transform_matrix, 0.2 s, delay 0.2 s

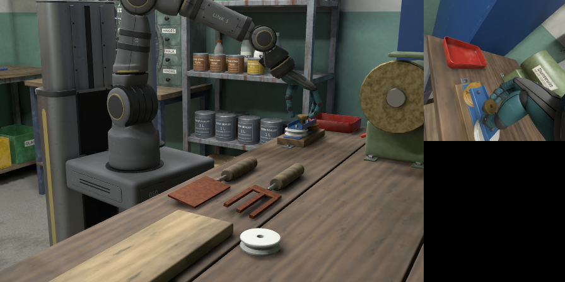R 374 292 68, 0 -1 -100, 78 62 -1, 34, tips 12 17 104, 17 63 105, 3 63 105. Base. Camera 1025 -797 312, -64 73 -25, 75 66 0
matrix: -0.623 0.782 -0.001 0.374 0.782 0.623 -0.007 0.292 -0.005 -0.005 -1.000 0.068; gripper: 0.034; thumb: 0.012 0.017 0.104; index: 0.017 0.063 0.105; middle: 0.003 0.063 0.105
base: 0.000 0.000 0.000

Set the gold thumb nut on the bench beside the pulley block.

matrix: 0.045 0.999 0.001 0.375 0.999 -0.045 -0.002 0.294 -0.002 0.001 -1.000 0.069; gripper: 0.033; thumb: 0.013 0.017 0.104
